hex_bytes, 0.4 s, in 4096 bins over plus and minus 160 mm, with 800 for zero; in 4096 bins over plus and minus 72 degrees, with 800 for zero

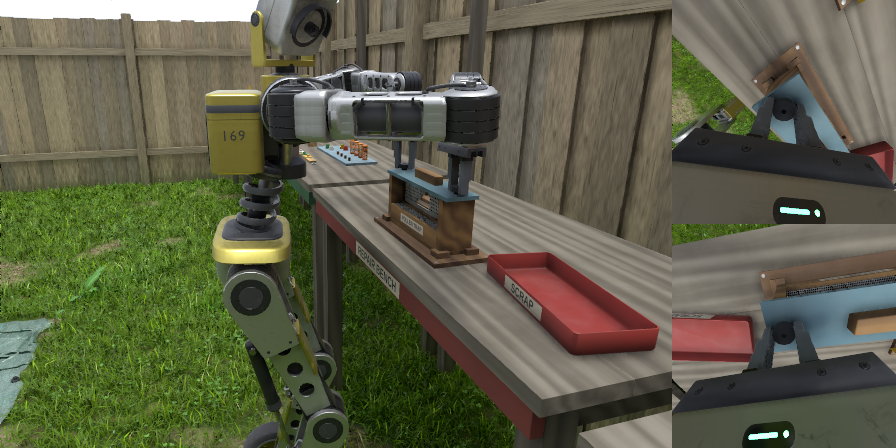R 266 248 1055, 0 100 0, -37 0 93, 28. L 185 248 1325, 0 100 0, 84 0 -54, 29. Base. Camera 404, 0 30 95, 100 0 0

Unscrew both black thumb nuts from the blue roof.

7F68077FF80280124AFFF7FF7FE7FC801805254FFF800800800
